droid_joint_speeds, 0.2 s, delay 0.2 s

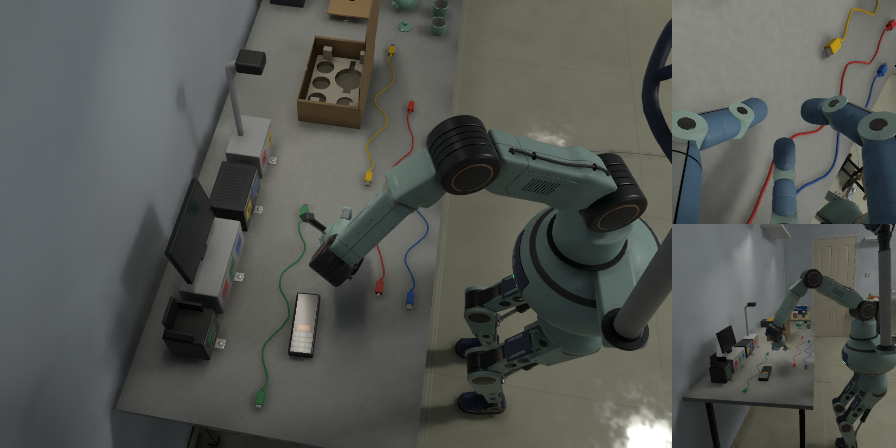R joints -17 47 94 128 -67 27, 482 -28 88, -6 -74 -67, -88 -27 38, 29, tips 0 -23 147, 19 12 146, -19 12 146. Torso joints 287. Base. Camera 446 743 1338, 4 -53 -85, -100 -9 1

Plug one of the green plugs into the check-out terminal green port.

[0.19, 0.43, -0.90, 0.04, -0.19, -0.48, 0.79, 0.000, 0.000, 0.000, 0.000, 0.000, 0.000, 0.000, 0.000, 0.000, 0.000, 0.000, 0.000, 0.00]
